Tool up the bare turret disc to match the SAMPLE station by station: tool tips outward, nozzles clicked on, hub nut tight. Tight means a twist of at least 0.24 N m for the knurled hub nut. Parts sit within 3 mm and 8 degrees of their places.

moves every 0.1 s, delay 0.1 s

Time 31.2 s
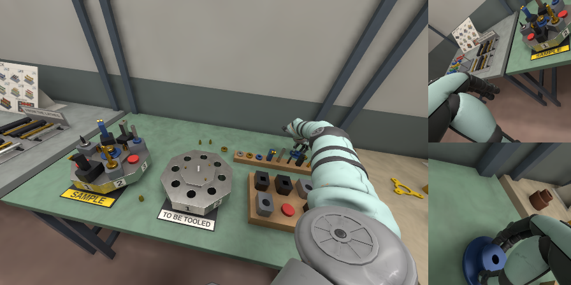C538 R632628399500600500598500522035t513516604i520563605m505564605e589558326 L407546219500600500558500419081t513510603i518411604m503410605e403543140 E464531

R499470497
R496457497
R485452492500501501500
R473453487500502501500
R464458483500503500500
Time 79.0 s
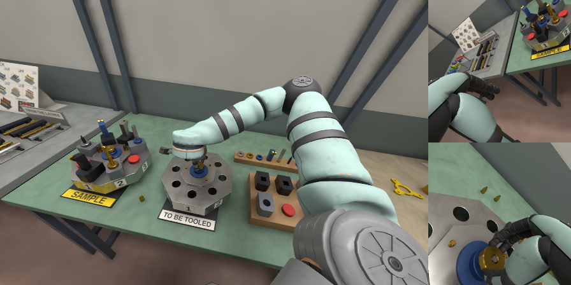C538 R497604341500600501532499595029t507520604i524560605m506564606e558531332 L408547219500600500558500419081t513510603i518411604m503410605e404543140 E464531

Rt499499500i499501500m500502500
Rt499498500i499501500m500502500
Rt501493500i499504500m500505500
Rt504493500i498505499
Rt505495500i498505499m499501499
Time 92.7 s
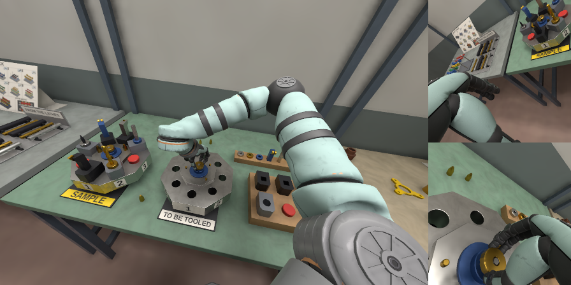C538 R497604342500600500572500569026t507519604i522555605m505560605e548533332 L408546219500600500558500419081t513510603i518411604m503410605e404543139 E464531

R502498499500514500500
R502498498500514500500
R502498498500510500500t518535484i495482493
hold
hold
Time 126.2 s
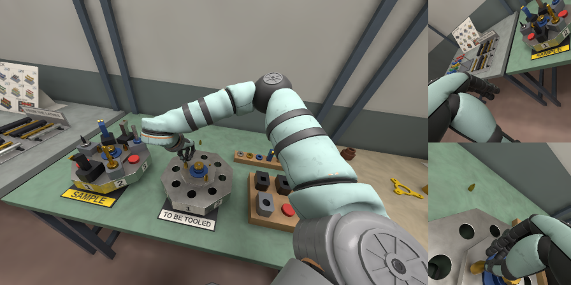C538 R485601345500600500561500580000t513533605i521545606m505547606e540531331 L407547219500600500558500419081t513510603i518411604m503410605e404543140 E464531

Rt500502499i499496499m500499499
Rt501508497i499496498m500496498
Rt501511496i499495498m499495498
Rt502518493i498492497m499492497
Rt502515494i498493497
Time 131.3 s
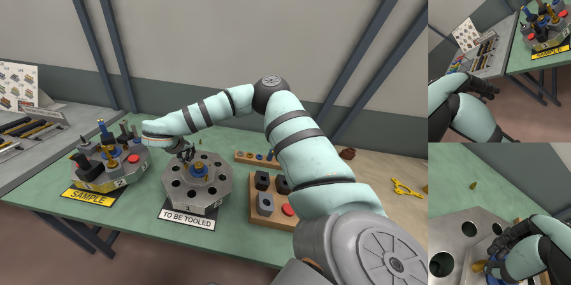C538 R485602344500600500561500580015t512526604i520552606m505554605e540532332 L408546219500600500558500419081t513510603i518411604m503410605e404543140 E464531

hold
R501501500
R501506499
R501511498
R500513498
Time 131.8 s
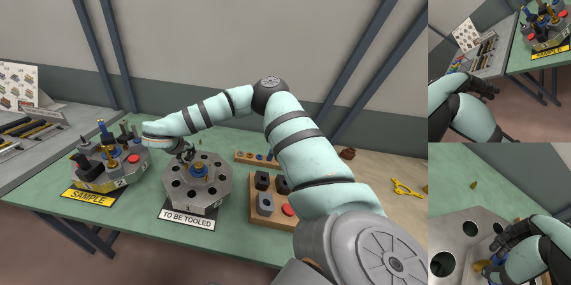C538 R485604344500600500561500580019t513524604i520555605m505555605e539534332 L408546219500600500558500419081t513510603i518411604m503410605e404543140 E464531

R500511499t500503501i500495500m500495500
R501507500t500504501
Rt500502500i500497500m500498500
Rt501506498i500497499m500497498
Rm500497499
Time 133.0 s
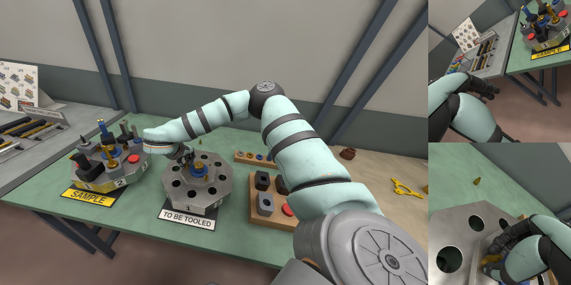C538 R485608344500600500561500580013t513526605i520550605m505551605e539535333 L408546219500600500558500419081t513510603i518411604m503410605e404543140 E464531

hold
Rt500504499i500499500
Rt500501500i501500500m500499500
Rt500499500i500501500m500501500
Rt500498500i500502500m500502500
Rt500498500i500503500m500503500
Rt500497500i500503500m500503500
Rt500496500i500505500m500506500
Ri500505501
hold
R501499499
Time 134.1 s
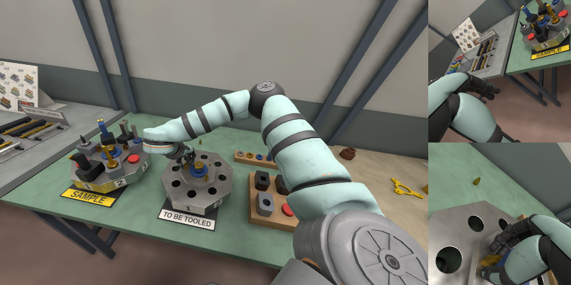C538 R485608344500600500561500580023t512521605i520557605m505557605e539535333 L408546219500600500558500419081t513510603i518411604m503410605e404543140 E464531

R501497499
R501491500
R501484502
R502476506500499500500
R504474515500497500500
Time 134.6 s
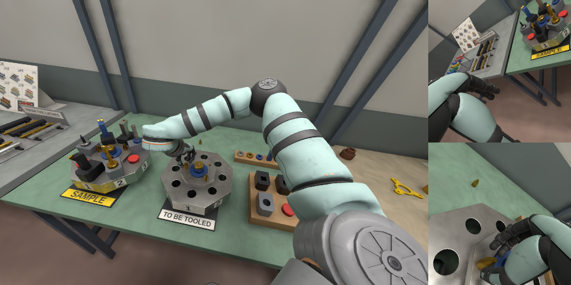C538 R485603345500600500560500580024t512521604i520557606m506558605e540531331 L408546219500600500558500419081t513510603i518411604m503410605e404543140 E464531

R506480528500496500500
R507490540500494500500
R508500548500492500500
R509507552500492501500
R509513552501492501500
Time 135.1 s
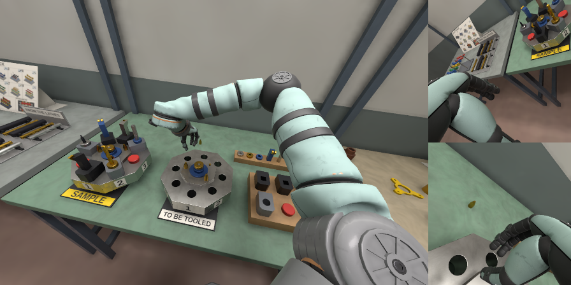C538 R488597365501600499551501586024t512521604i520557606m505558605e547532332 L408546219500600500558500419081t513510603i518411604m503410605e404543140 E464531

R510516551501492500500
R509519550501492501500
R509522549501492501500
R509524548502492500500
R508524544502493501500
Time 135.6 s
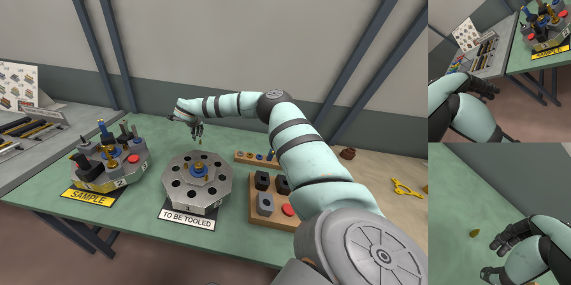C538 R492608393501600499538501592024t512521604i520557606m505558605e545545335 L408546219500600500558500419081t513510603i518411604m503410605e404543140 E464531

R506524538501494501500
R505522530501495501500
R504516518
R502510508502499500500
hold
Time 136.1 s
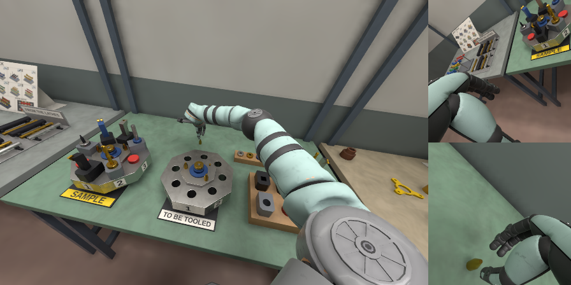C538 R495619409500600499530501595024t512521604i520557606m505558605e539556335 L408546219500600500558500419081t513510603i518411604m503410605e404543139 E464531

hold
hold
R501500499
R501501499
R500505498
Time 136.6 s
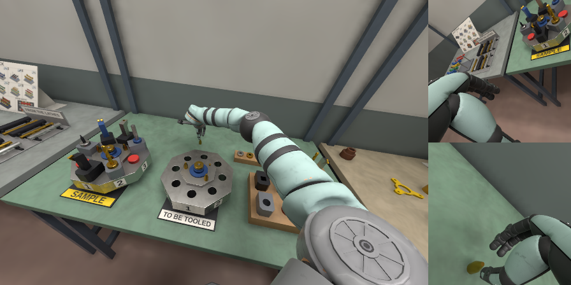C538 R495620410501600500530500595024t512521604i520557606m505558605e539557335 L408546219500600500558500419081t513510603i518411604m503410605e404543140 E464531

R500511498
R501517499
R501518499
R501514499
R501507499
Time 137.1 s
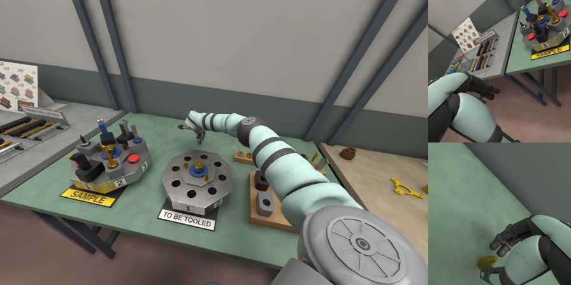C538 R495629410501600500530500595024t512521604i520557606m505558605e537562335 L408546219500600500558500419081t513510603i518411604m503410605e404543140 E464531

R501503498
hold
R501498499
Rt500506500i500494500m500496500
Rm500495500
Rt500506500i500493500
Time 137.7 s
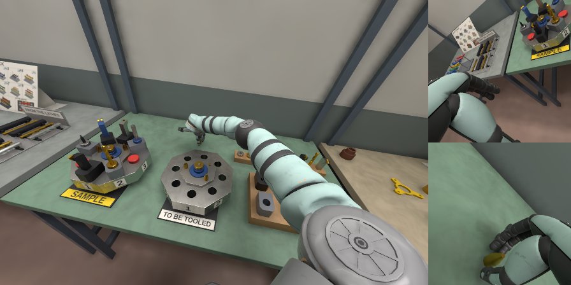C538 R495630410501600500530500595020t513523605i520555606m505556605e536563335 L408546219500600500558500419081t513510603i518411604m503410605e404543140 E464531

Rt500505500i500493499m500495500
Rt500504500i500493500m500495500
Rt500499500i499498500m500495500
Rt500502499i499498499m500499500
Rt501507498i499496498m500499499
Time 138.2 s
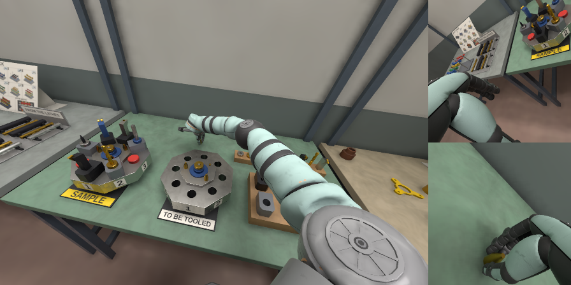C538 R495630410501600500530500595011t512526605i520549606m506550606e536563335 L408546219500600500558500419081t513510603i518411604m503410605e404543140 E464531

Rt501512497i499495498m500498499
Rt502514496i499494498m500496498
hold
Ri498493498m499495498
Rt502511497
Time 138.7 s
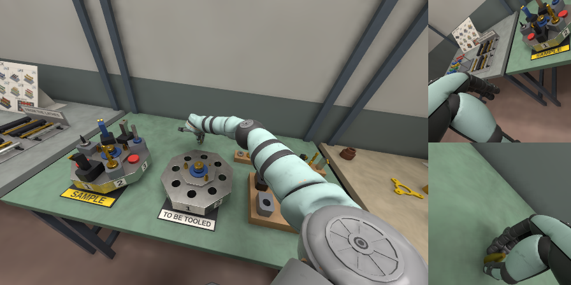C538 R495630410501600500530500595009t512528604i521549606m506551605e536563335 L408546219500600500558500419081t513510603i518411604m503410605e404543140 E464531

R501495497500501501500
R502490495500503501500
R504482488500507500500
R506475479500513500500e511481502
R508470470499519500500
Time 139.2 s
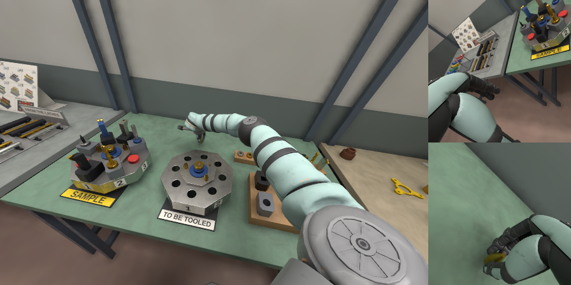C538 R495625406500600500538500593009t512528605i520549606m505550605e541556335 L408546219500600500558500419081t513510603i518411604m503410605e404543139 E464531

R509467463499524500500
R509469460499526499500
R510471459499527499500
R510475458499528499500
R510478458499528499500t501511496
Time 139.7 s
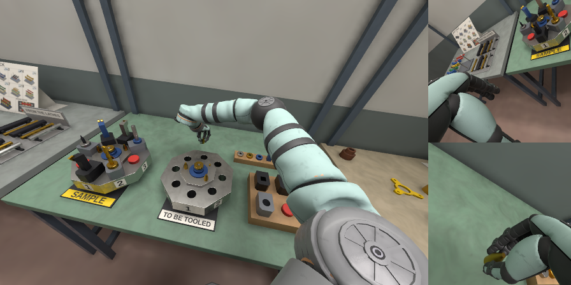C538 R500610386499600501575500566009t512528605i520549606m505550605e545541335 L408547219500600500558500419081t513510603i518411604m503410605e404543140 E464531

R510481458499528500500
R511485458498528500500
R510490458498528499500
R510494458499528499500
R509499462499525499500
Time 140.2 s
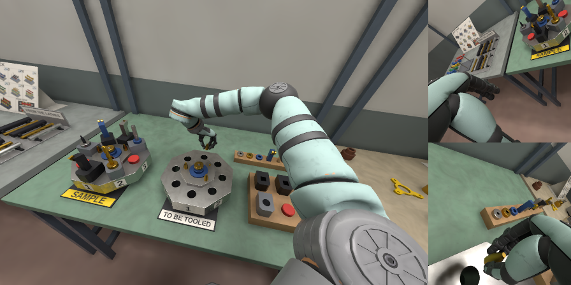C538 R505602363499600501598500518009t512528604i520549606m505550605e548535333 L407547219500600500558500419081t513510603i518411604m503410605e404543140 E464531

R508504468498522499500
R506506477498516500500
R504505486499510500500
R503503492
hold
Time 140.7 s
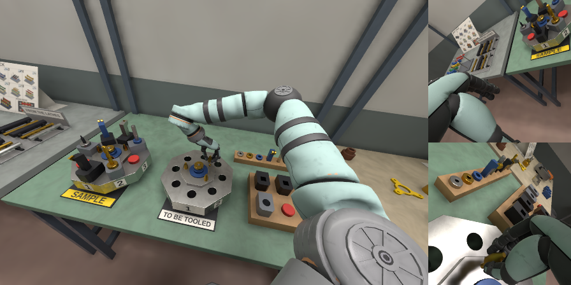C538 R508605350500600500599500488009t512528604i520549606m505550605e551538334 L407546219500600500558500419081t513510603i518411604m503410605e404543140 E464531

Rt500511497
hold
hold
R500500500500500498500
R500501501499500496500
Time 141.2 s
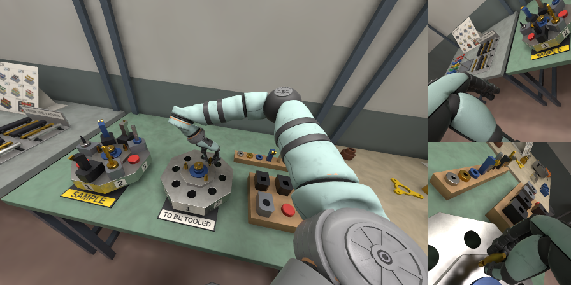C538 R508605349501600500599499488009t511528604i520548606m505550605e550538334 L407546219500600500558500419081t513510603i518411604m503410605e404543140 E464531

R500503500499500497500
R501504499
R502504499
R501504500
R501502500
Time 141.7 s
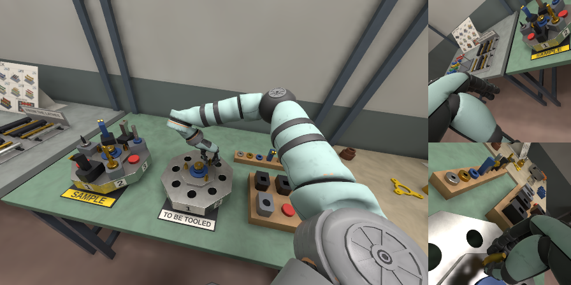C538 R508608349504600499599495488008t511528604i520548606m505550605e548540335 L407546219500600500558500419081t513510603i518411604m503410605e404543140 E464531

hold
hold
Rt501507499i500496499m500497499
R501500499t500501500i500499500m500499500
Rt500499500i500501500m500501500
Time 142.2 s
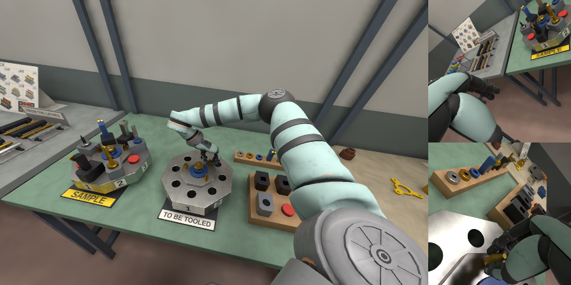C538 R508608350504600499599495488009t511528605i520548606m505550605e548540335 L407547219500600500558500419081t513510603i518411604m503410605e404543140 E464531

Rt500499500i499502500m500502500
Rt500498500i499502500m500502500
Rt500498500i500503500m500503500
Rt501496499i500507499m500504500
Rt501498499i500505499m500502499
